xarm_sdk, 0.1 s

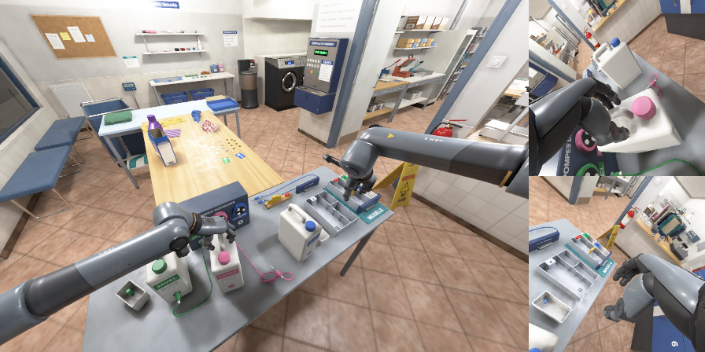R 599 -292 1240, -1 -1 -100, 62 -78 0, 52, tips 16 12 123, 27 81 124, 6 81 124, -13 40 67. L 460 173 1109, 0 0 -100, -56 83 0, 48, tips 16 -16 123, 27 -80 124, 6 -79 124, -13 -40 64. Base. Camera 136 4 1687, 77 3 -63, 4 -100 0
right.set_servo_cartesian([598.6, -292.3, 1239.5, 179.7, 0.8, 38.6])
right.set_gripper_position(463)
right.move_thumb(16.3, 12.4, 123.0)
right.move_index(26.7, 81.2, 124.3)
right.move_middle(5.6, 81.3, 124.5)
right.move_ring(-13.1, 40.2, 66.5)
left.set_servo_cartesian([460.1, 172.6, 1109.5, -179.8, 0.0, -146.3])
left.set_gripper_position(424)
left.move_thumb(16.4, -15.6, 123.2)
left.move_index(26.6, -80.5, 123.7)
left.move_middle(5.6, -79.4, 123.8)
left.move_ring(-13.1, -40.1, 64.3)
base.move(0.0, 0.0, 0.0)

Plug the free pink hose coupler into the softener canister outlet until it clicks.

right.set_servo_cartesian([598.7, -292.2, 1239.9, 179.7, 0.8, 38.6])
right.move_thumb(16.9, 12.4, 122.9)
right.move_index(27.1, 81.4, 124.3)
right.move_middle(5.6, 81.7, 124.4)
right.move_ring(-13.3, 40.1, 65.9)
left.set_servo_cartesian([459.8, 173.2, 1109.0, -179.9, 0.0, -146.2])
left.set_gripper_position(459)
left.move_thumb(16.6, -13.0, 123.2)
left.move_index(26.5, -81.9, 124.8)
left.move_middle(5.6, -81.2, 124.6)
left.move_ring(-13.3, -39.9, 65.9)
base.move(0.1, 0.0, 0.0)
